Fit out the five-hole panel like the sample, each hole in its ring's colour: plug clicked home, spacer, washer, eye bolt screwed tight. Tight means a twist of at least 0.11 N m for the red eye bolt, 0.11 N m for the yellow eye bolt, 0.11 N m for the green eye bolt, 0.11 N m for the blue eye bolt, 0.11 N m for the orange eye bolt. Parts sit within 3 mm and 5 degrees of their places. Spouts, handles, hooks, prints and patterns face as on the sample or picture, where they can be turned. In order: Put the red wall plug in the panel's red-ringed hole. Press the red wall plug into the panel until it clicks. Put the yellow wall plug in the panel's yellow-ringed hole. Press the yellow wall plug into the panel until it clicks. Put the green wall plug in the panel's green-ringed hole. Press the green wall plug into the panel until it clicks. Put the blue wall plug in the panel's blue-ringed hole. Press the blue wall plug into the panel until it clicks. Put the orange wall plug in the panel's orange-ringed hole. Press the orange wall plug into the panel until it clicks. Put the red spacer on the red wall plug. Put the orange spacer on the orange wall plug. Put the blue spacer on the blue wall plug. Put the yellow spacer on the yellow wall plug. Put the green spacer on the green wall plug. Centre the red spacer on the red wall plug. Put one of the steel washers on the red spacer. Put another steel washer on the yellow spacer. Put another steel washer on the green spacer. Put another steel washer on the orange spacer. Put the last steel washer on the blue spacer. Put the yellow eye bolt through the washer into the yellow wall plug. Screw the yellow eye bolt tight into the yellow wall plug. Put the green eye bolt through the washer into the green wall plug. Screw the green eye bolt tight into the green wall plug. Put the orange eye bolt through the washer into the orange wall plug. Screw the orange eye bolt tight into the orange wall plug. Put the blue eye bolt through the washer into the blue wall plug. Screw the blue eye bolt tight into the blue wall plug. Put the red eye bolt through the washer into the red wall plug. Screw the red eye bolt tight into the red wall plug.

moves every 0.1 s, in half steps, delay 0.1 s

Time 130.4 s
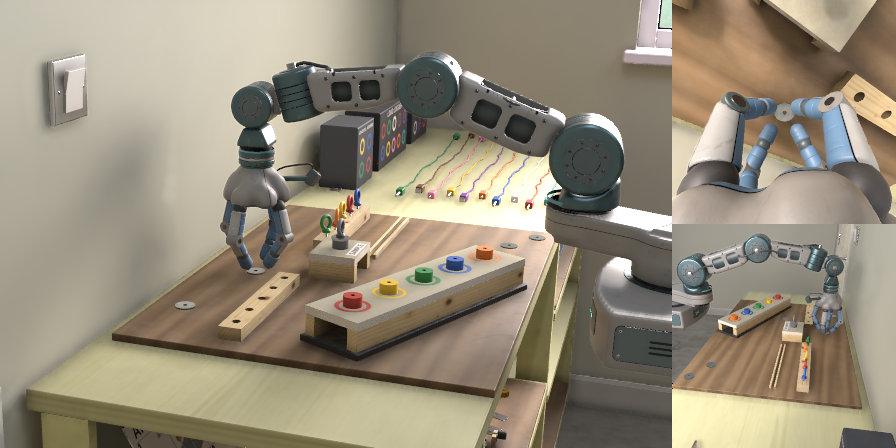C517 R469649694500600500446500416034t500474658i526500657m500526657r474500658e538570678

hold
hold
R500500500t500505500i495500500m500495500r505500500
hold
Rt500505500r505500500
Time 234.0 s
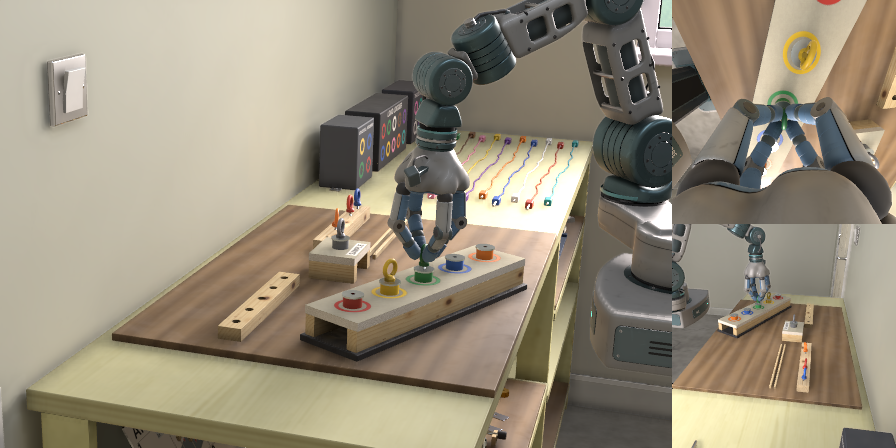C517 R536627648496600503481497598009t500487657i516500657m500515657r485500656e599531670

R501504502500602500500t501506497m503490495
R501504502500602500500t501506497m503490495
R500504500500598500500t501506497m503490495
R501504502500584500500t501506497m503490495
R501504502502564499500t501506497m503490494
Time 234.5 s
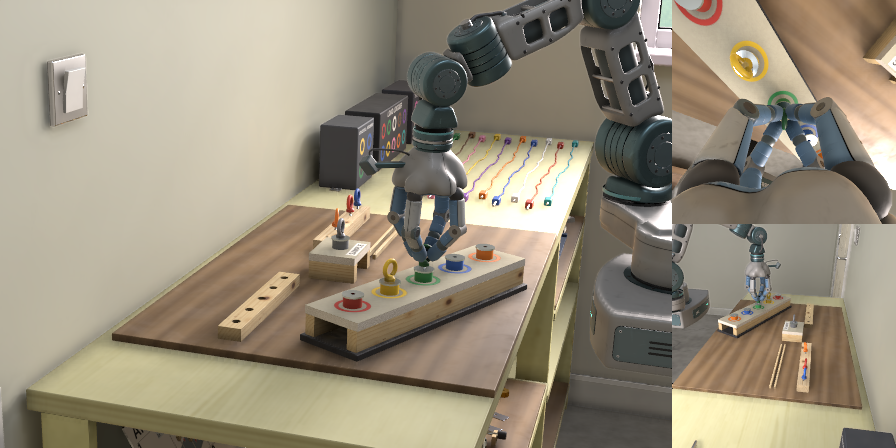C517 R536627648499600505566497575009t500487657i516500657m500515657r485500656e598533669

R501504502502536499500t501506497m503490494
Rt501506497m503490495
Rt501506497m503490495
Rt501506497m503490495r507500497
Rt501505498i490500495m502492497r506500498
R501502502500498500500t500502499i497500498m501497499r502500499
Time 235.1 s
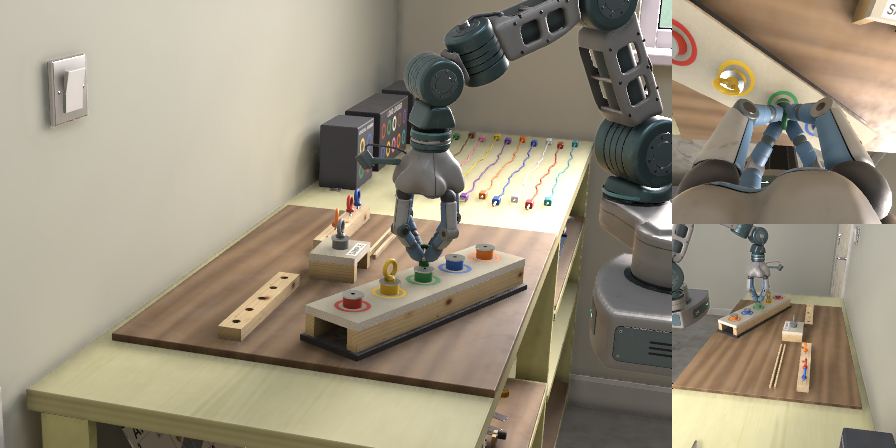C517 R536627648500600505581497559009t500487657i516500657m500515656r485500656e597533669

R501502502499496498500t500499500i501500500m500501500r499500500
R501502502496492500500t500497500i503500500m500503500r497500500
R502502504491486500500t500495500i505500500m500505500r495500500
R502500504491472500500t500485500i512500500m500513500r487500500
R499500503496454500500t500486500i513500500m500511500r485500500
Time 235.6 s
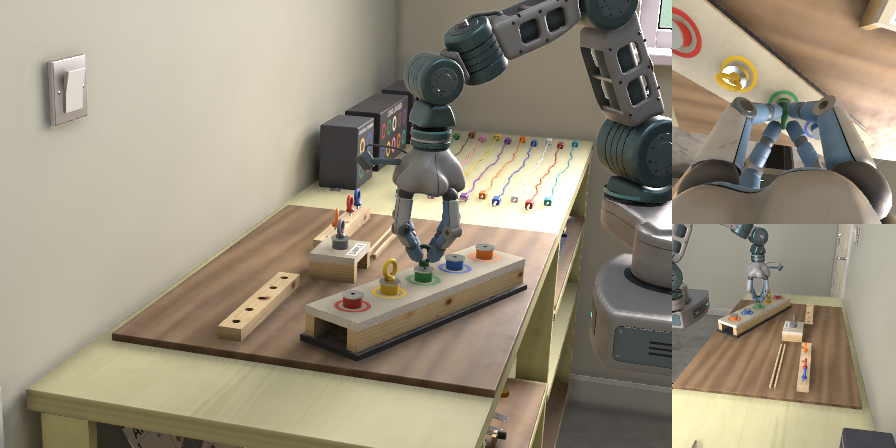C517 R536628649500600500572500569021t500480657i522500657m500520657r479500657e598533671

R498500501500426500500t500491500i507500500m500508500r489500500
R500500500500402500500t500498500i502500500r497500500
R500500500500392500500r502500500e502504499
R500500500500390500500i499500500
R502500499500388500500i499500500r502500500
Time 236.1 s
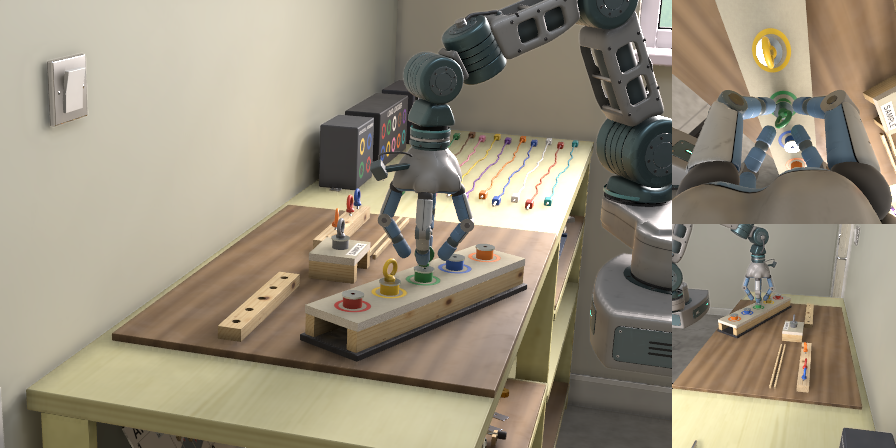C517 R536628649500600500494500600038t500472657i529500657m500528657r471500657e598533671

R499500498500388500500r501500500
R500500500500388500500r500500501
R501500502500388500500
R500500500500390500500
R500500500500390500500
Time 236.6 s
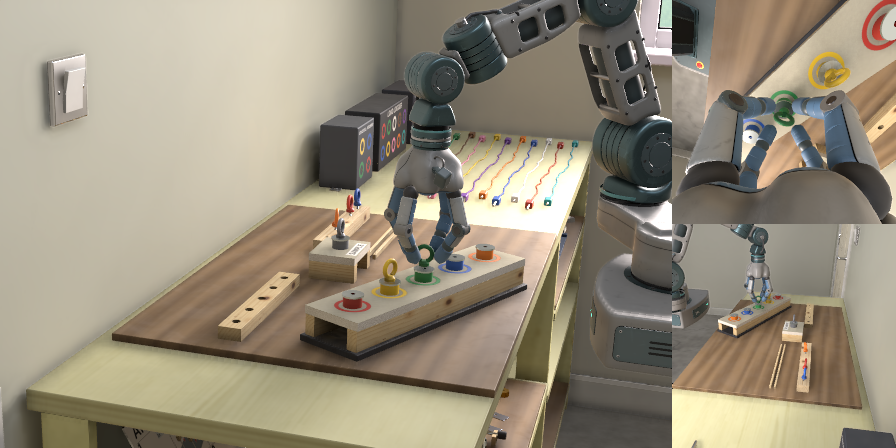C517 R536628649500600500411500545037t500472657i528500657m500528657r472500658e598532671

R500500500500388500500
R500500500502388499500
R500500500502388499500e501504497
R500500500500390500500
R500500500500390500500
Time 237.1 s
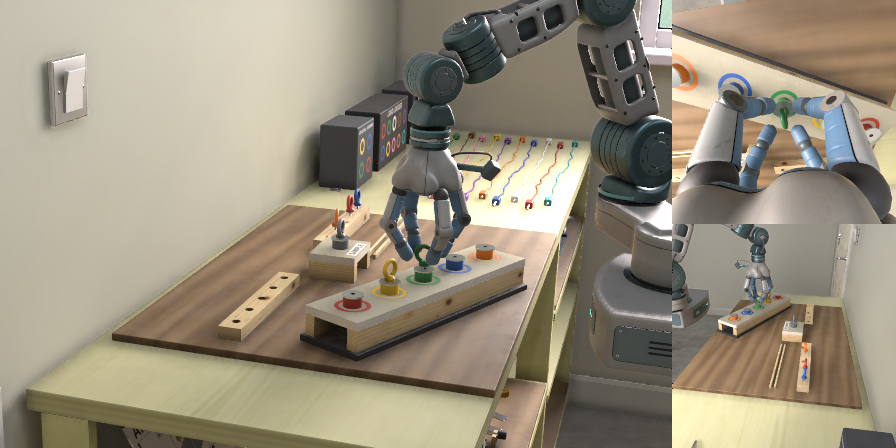C517 R536627649500600500416500446037t500472657i528500657m500528657r472500658e598532671

R498500501500388500500
R500500500500388500500
R502500499500388500500
R500500500500388500500
R500500500500390500500
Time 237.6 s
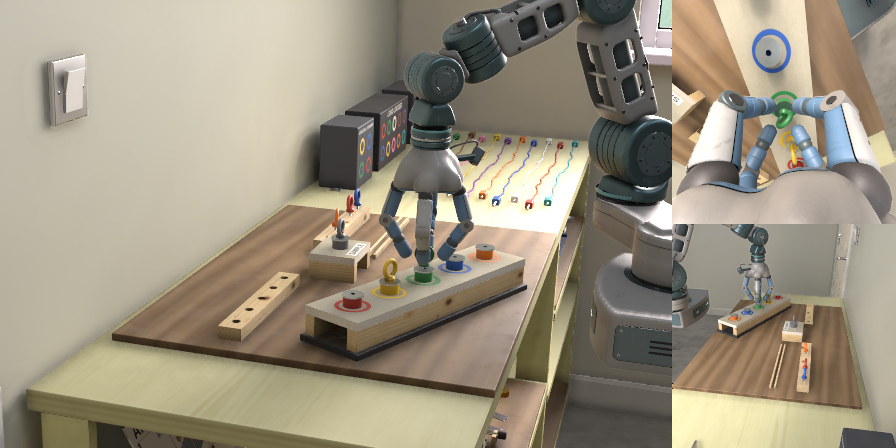C517 R536628649500600500505500400037t500472657i528500657m500528657r472500658e597531671

R500500500500390500500
R500500500501388502500e502504499
R500500500501388502500
R500500500500394500500t500504501i496500501m500496501r505500500
R500500500500414500500i496500501
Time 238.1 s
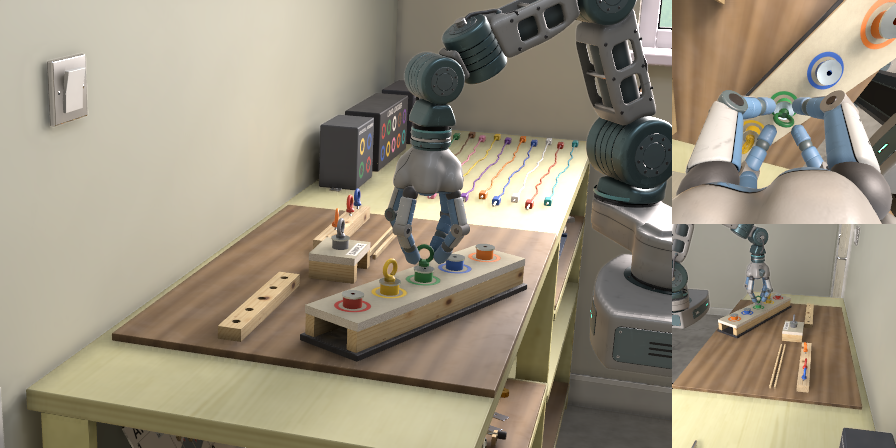C517 R536627649500600500588500452037t500472657i528500657m500528657r472500658e597531671

R500500500502440499500t500505500i495500500r505500500
R502500499500470500500t500506500i494500500m500495500r506500500
R500500500t500506500i494500500m500494500r505500500
R500500500500502500500t500501500i494500500m500494500r505500500
R500500500500508500500i494500500m500499499r506500500
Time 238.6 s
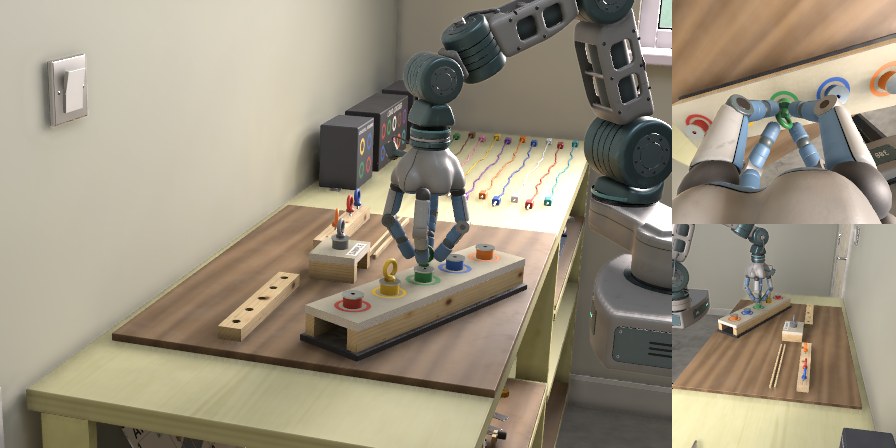C517 R536627649500600500597500478027t500478659i520500658m500523659r480500658e597531671

R500502500500532500500i494500500r506500500
R500502500500560500500i494500500r506500500
R500500500500584500500i494500499r506500499
R500498500500602500500i494500500r506500500
R500500500500610500500i494500500r505500500e502506499
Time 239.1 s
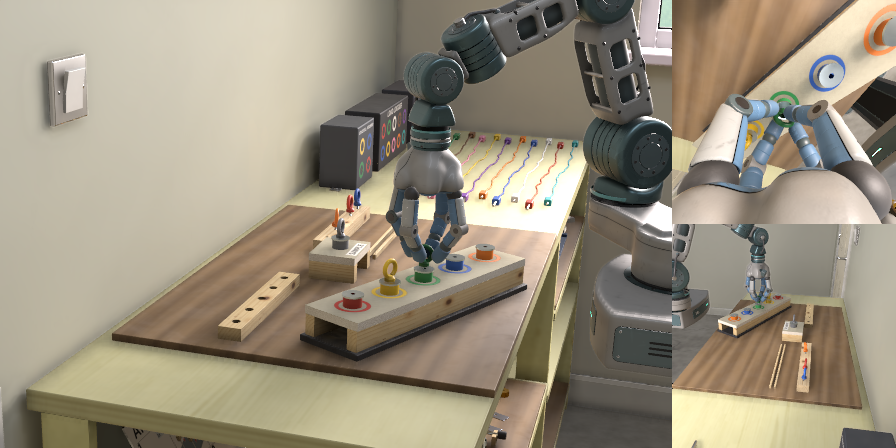C517 R536628649500600500568500426027t500477658i512500658m500523657r487500658e597531671

R500500500500612500500t500503499i496500498m500497499r504500498
R501500502500612500500t500506497i492500495m500492497r507500495
R500500500500612500500t500509496i489500492m500488495r511500492
R500500500500612500500
R500498500500612500500
